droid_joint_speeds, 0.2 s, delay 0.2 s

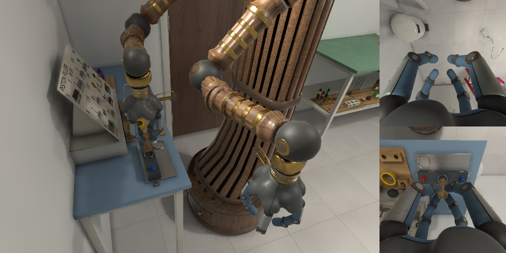R joints 14 50 -83 93 50 -97 40, 580 102 945, 0 0 -100, 83 56 0, 19, tips 0 -19 178, 19 0 179, 0 19 178, -19 0 179. L joints -27 42 99 115 -43 -104 -56, 416 546 924, -2 -2 -100, -86 -50 2, 40, tips 0 30 179, 30 0 179, 0 -30 179, -30 0 179. Torso joints 511. Base. Camera 775 732 1514, -40 -66 -63, -86 51 2

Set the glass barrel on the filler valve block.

[-0.03, -0.07, -0.01, -0.16, -0.04, 0.08, -0.04, 0.98, 0.000, 0.000, 0.000, 0.000, 0.000, 0.000, 0.000, 0.000, 0.000, 0.000, 0.000, 0.000, 0.00, 0.00, 0.00, 0.00, 0.00, 0.00, 0.00, 0.79, 0.000, 0.000, 0.000, 0.000, 0.000, 0.000, 0.000, 0.000, 0.000, 0.000, 0.000, 0.000, 0.000, 0.000, 0.000, 0.00]
